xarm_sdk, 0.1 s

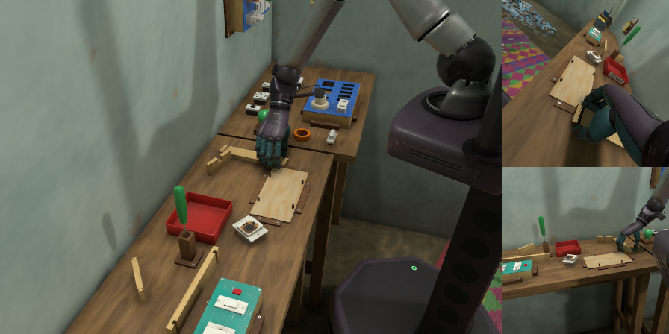R 420 213 20, -12 4 -99, -29 95 7, 40, tips 15 19 124, 21 74 126, 4 75 125, -12 74 122, -28 77 109. Camera -138 954 682, 54 -60 -60, -75 -66 -2
arm.set_servo_cartesian([419.9, 213.3, 19.7, 176.0, -6.0, -162.6])
arm.set_gripper_position(357)
arm.move_thumb(15.0, 18.9, 124.3)
arm.move_index(21.3, 73.8, 125.6)
arm.move_middle(4.1, 74.6, 125.1)
arm.move_ring(-12.5, 74.2, 121.9)
arm.move_little(-27.6, 76.5, 109.3)

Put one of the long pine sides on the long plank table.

arm.set_servo_cartesian([419.9, 212.6, 18.6, 176.1, -6.0, -162.7])
arm.set_gripper_position(281)
arm.move_thumb(15.0, 22.9, 124.3)
arm.move_index(21.3, 67.8, 125.6)
arm.move_middle(4.1, 69.6, 125.1)
arm.move_ring(-12.5, 68.2, 121.9)
arm.move_little(-27.6, 72.5, 109.3)
